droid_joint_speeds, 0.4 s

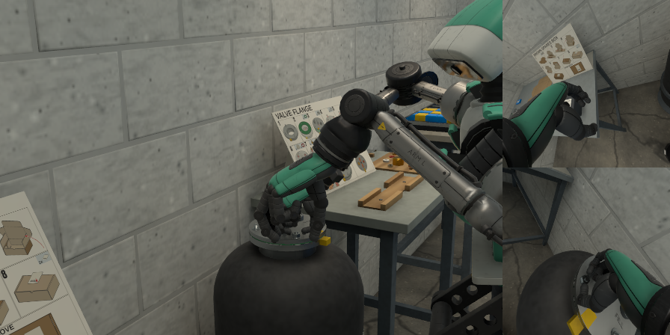R joints 115 46 -126 120 -129 44 -105, 474 -83 29, -2 5 -100, 94 35 0, 13, tips 17 27 106, 17 66 107, 6 44 74, -10 40 66, -21 39 60. L joints 135 114 -96 137 81 -90 31, 339 400 232, 0 -1 -100, -99 -17 0, 44, tips 15 -17 125, 24 -76 125, 6 -77 125, -10 -40 66, -22 -39 60. Torso joints 251. Base. Camera 100 1230 567, 34 -91 -26, -94 -34 -3

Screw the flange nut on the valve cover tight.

[0.00, 0.00, 0.00, 0.00, 0.00, 0.00, 0.01, 0.94, 0.000, 0.012, 0.000, 0.001, -0.013, 0.000, 0.000, 0.000, 0.000, 0.000, 0.000, 0.000, 0.000, 0.000, 0.000, 0.00, 0.00, 0.00, 0.00, 0.00, 0.00, 0.00, 0.54, 0.000, 0.000, 0.000, 0.000, 0.000, 0.000, 0.000, 0.000, 0.000, 0.000, 0.000, 0.000, 0.000, 0.000, 0.000, 0.000, 0.000, 0.000, 0.000]
